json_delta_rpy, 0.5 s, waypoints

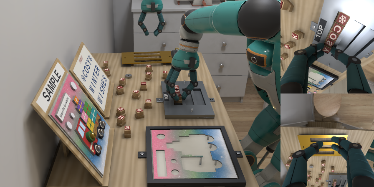R 450 -352 953, 1 0 -100, -100 10 -1, 21, tips 0 -20 146, 12 18 147, -12 19 147. L 459 89 889, 18 14 -97, -97 -16 -20, 15, tips 0 17 146, 12 -15 147, -12 -15 147. Base. Camera 759 965 1408, -17 -86 -49, -98 20 -1

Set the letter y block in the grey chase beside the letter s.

{"right": {"position": {"x": 0.1, "y": 0.0, "z": 0.3}, "thumb": {"thumb_x": 0.0, "thumb_y": 0.2, "thumb_z": -0.1}, "index": {"index_x": 0.0, "index_y": -0.1, "index_z": 0.0}, "middle": {"middle_x": 0.0, "middle_y": 0.1, "middle_z": -0.1}}, "left": {"position": {"x": 0.2, "y": -1.2, "z": -3.0}, "rotation": {"roll": 0.4, "pitch": 0.6, "yaw": -0.1}, "thumb": {"thumb_x": 0.0, "thumb_y": 0.8, "thumb_z": -1.1}, "index": {"index_x": 0.0, "index_y": -0.1, "index_z": -2.0}, "middle": {"middle_x": 0.0, "middle_y": -3.0, "middle_z": 0.0}}, "base": {"forward": -0.1, "left": 0.0, "turn_left": 0.0}}
